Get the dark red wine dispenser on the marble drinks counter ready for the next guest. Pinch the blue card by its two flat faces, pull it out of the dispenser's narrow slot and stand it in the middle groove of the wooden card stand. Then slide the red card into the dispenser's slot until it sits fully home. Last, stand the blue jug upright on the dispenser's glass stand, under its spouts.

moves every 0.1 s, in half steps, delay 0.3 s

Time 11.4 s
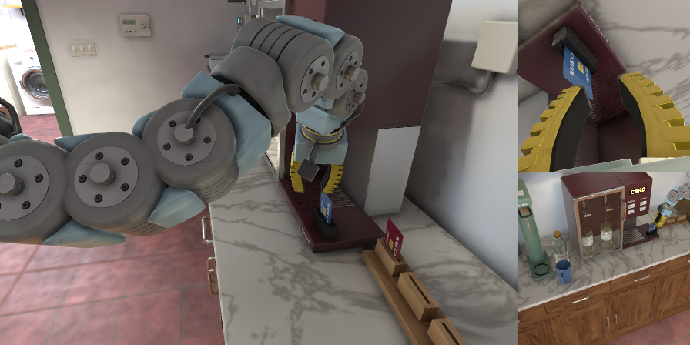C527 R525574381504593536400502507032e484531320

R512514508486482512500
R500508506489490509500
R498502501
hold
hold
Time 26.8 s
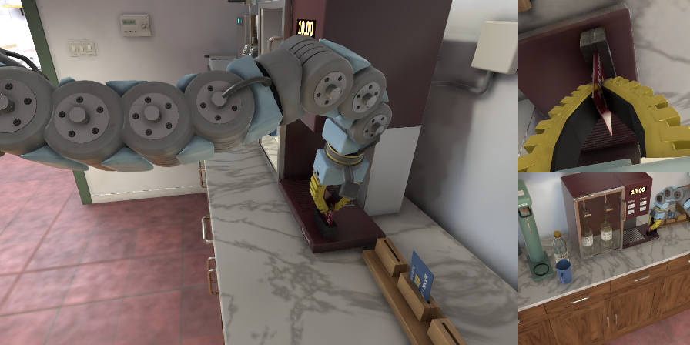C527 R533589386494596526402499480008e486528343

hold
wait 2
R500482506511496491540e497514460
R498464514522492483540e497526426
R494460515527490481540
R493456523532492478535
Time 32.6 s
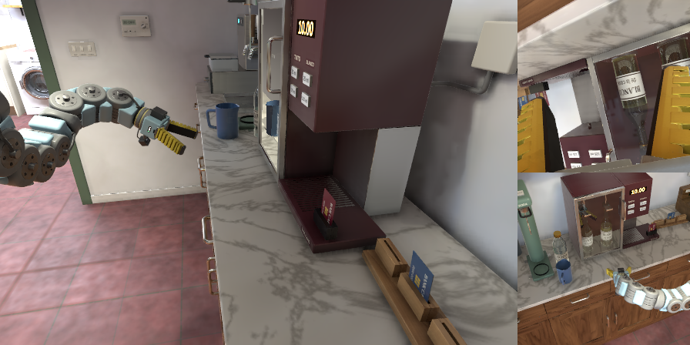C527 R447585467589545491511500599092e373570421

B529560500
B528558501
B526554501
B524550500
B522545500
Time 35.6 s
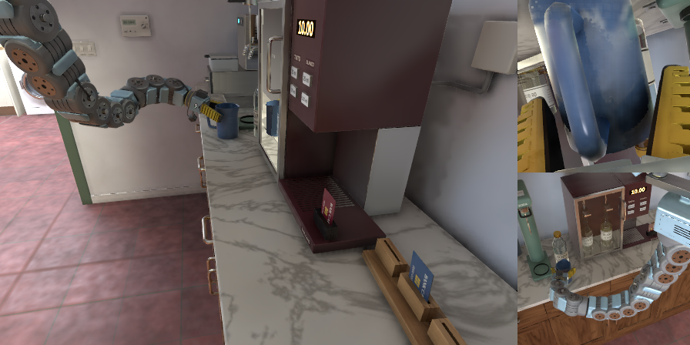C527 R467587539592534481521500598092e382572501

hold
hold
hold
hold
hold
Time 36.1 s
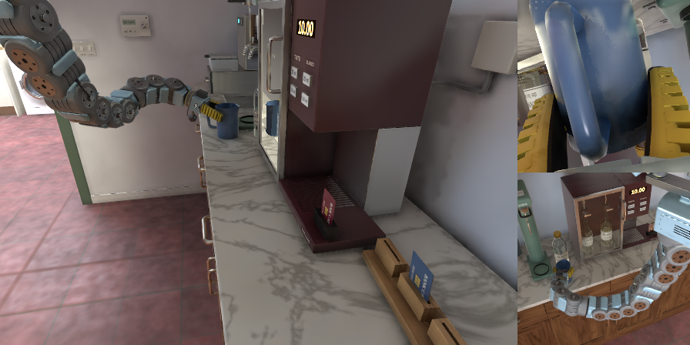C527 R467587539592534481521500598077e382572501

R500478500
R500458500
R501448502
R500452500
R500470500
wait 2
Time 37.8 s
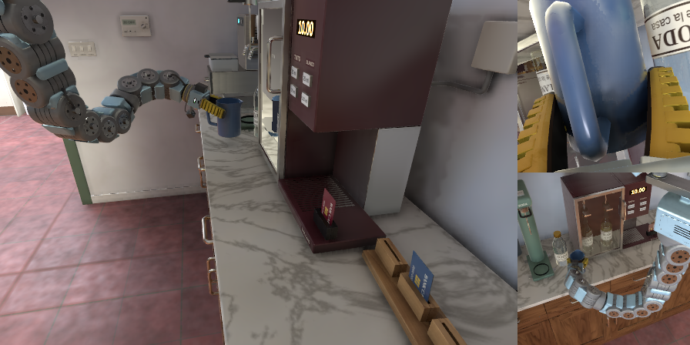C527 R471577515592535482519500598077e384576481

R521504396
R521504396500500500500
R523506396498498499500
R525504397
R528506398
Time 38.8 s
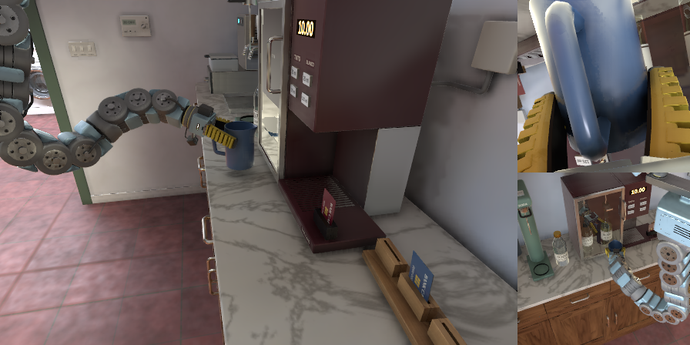C527 R484580458593535485516500599077e382580437

R540492422500496500500
R542492421500496500500
R545492418498494499500
R549492414500494500500
R559492422500492500500
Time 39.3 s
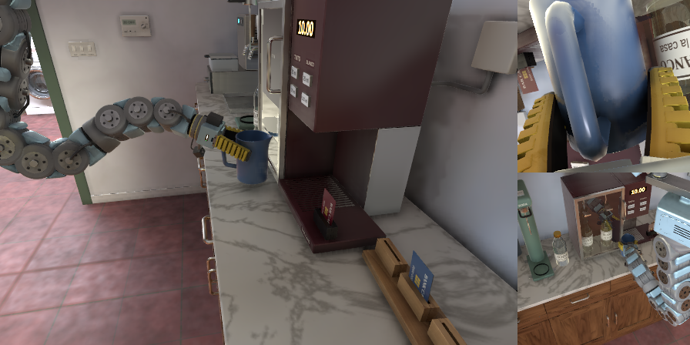C527 R494579436593535489512500599077e385579424

R573490443500486500500
R581496468499482502500
R580496497500480500500
R579502522499480502500e575462460
R575500535500480500500
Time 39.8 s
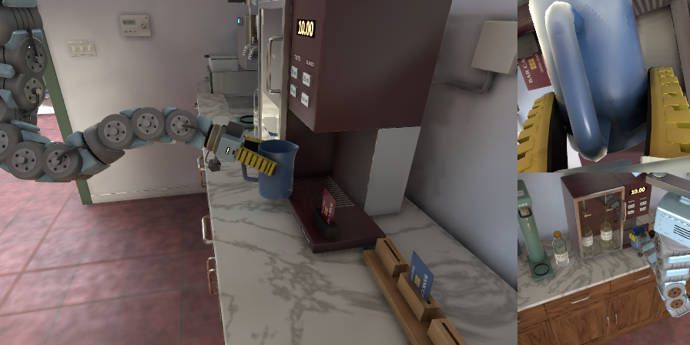C527 R510577416594534496504500600077e397574404

R566504536500480500500
R557508534500482500500
R541510523499490502500
R519512512
R505512506
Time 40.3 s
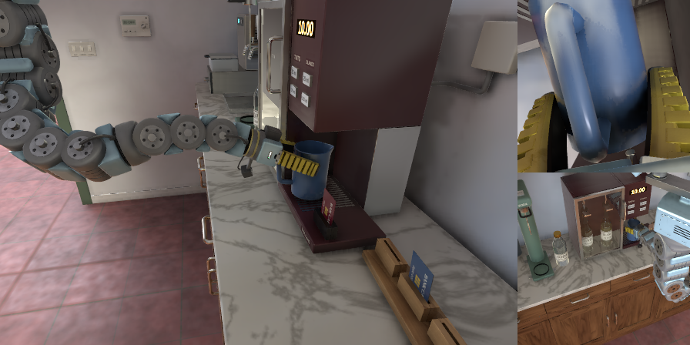C527 R530579420593534515484500599077e416565394

hold
hold
hold
R500498500500500500500
hold
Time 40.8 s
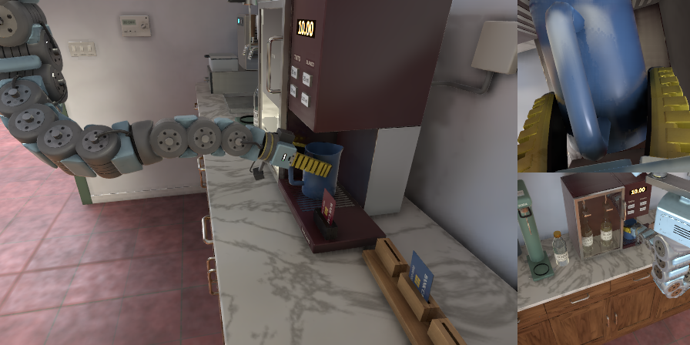C527 R535581423592534519480500598077e421563394

hold
hold
R500500500500500500516
hold
hold
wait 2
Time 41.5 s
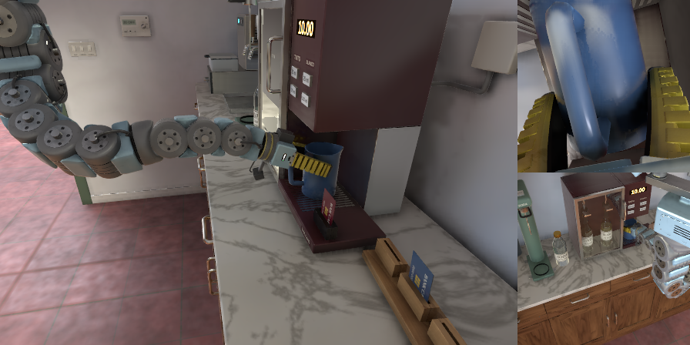C527 R535581423592534519480500598077e421563394

hold
R468502495
R434502489
R408504481
R404496480500498500500
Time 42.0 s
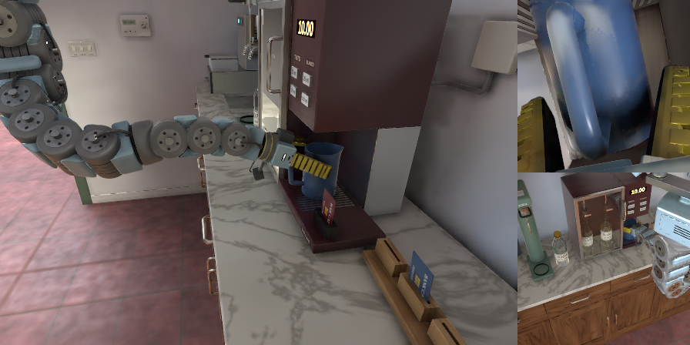C527 R535580422592534519480500598092e421563394

R408500481
R427498485
R460500494
R489502497
hold
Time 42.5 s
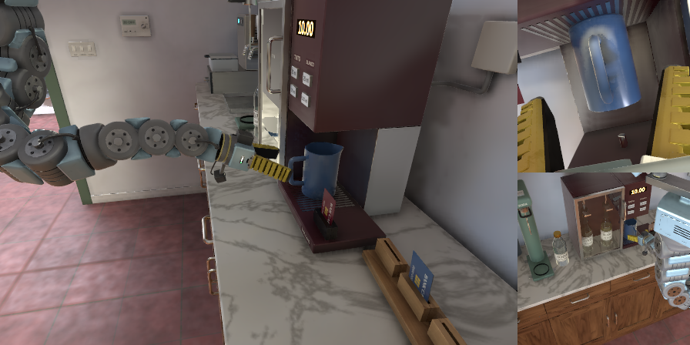C527 R511580418592534518480500598092e399563387

hold
hold
hold
hold
hold
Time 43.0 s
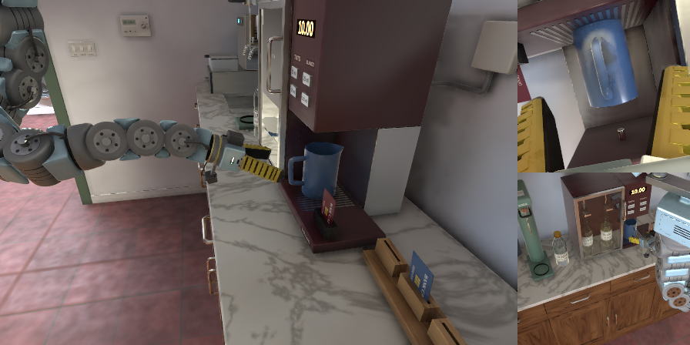C527 R507580417592534519480500598092e394562385

hold
hold
hold
hold
hold
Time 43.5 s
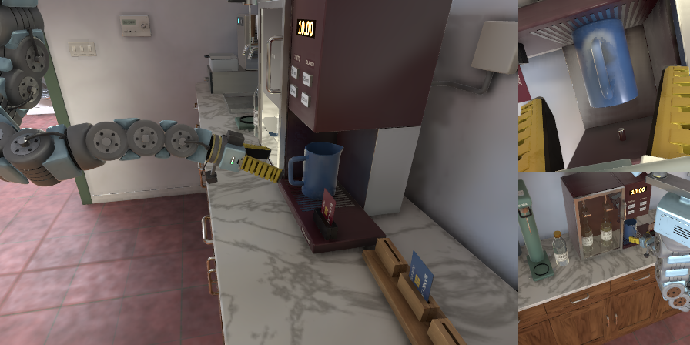C527 R507580417592534519480500598092e394562385

done
